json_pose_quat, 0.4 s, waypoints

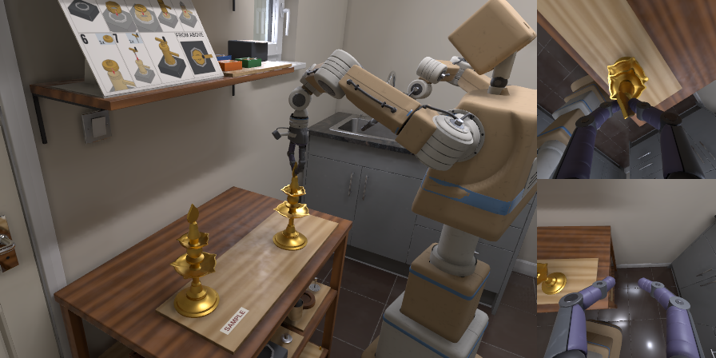R 469 -201 1178, 70 13 -71, 18 -98 0, 33, tips 0 -25 146, 0 24 146. L 489 194 1094, -1 -1 -100, 93 -38 0, 3, tips 0 10 145, 0 -10 147. Base. Camera -232 1071 1550, 63 -66 -40, -71 -71 4
{"right": {"position": [0.469, -0.201, 1.178], "rotation": [0.034, -0.920, -0.083, -0.381], "gripper": 0.033, "thumb": [0.000, -0.025, 0.146], "index": [0.000, 0.024, 0.146]}, "left": {"position": [0.489, 0.194, 1.094], "rotation": [0.000, 0.830, 0.558, -0.004], "gripper": 0.003, "thumb": [0.000, 0.010, 0.145], "index": [0.000, -0.010, 0.147]}, "base": [0.000, 0.000, 0.000]}

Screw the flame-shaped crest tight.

{"right": {"rotation": [0.033, -0.919, -0.082, -0.385], "thumb": [0.000, -0.025, 0.145], "index": [0.000, 0.025, 0.146]}, "left": {"position": [0.489, 0.194, 1.092], "rotation": [-0.001, 0.687, 0.726, -0.002], "gripper": 0.038, "thumb": [0.000, 0.032, 0.146], "index": [0.000, -0.031, 0.146]}}
